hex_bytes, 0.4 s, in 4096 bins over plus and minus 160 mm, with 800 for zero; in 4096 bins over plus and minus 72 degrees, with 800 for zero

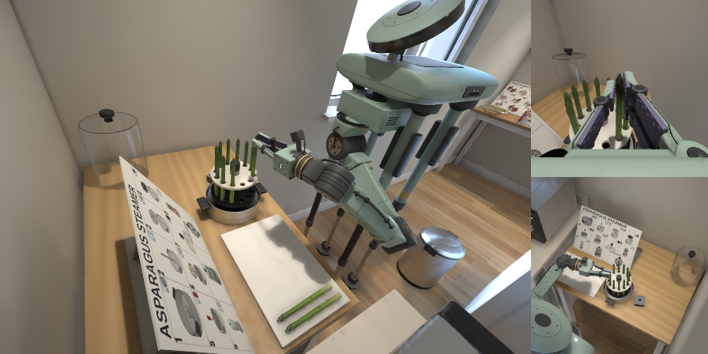R 24 323 602, -70 6 72, 72 -1 70, 10. Base. Camera 1423, 7 59 81, 99 -12 0

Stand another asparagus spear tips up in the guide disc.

603801821800800800F01800800800
